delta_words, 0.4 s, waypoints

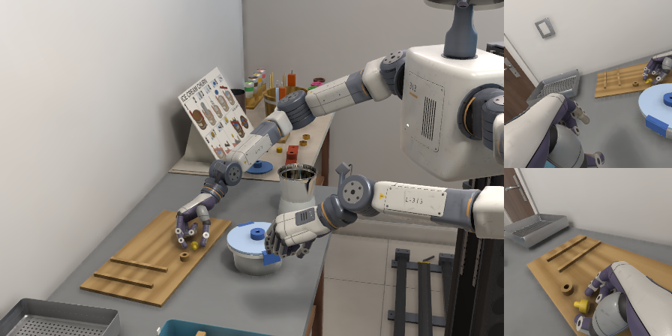R -173 773 1311, 10 69 -72, -99 0 -14, 19, tips 15 24 124, 15 71 125, 7 44 74, -10 40 66, -21 39 60. L 51 638 1039, -20 93 31, 98 19 4, 31, tips 15 -15 124, 15 -78 125, 6 -43 75, -10 -40 66, -22 -39 60. Base. Camera 799, -1 40 92, 100 3 0

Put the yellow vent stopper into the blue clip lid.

R down 3 tipaway 0 close 1t500500500i500500500m500500500r500500500l500500500 L right 0t499500500i500500500m500500500l501500499
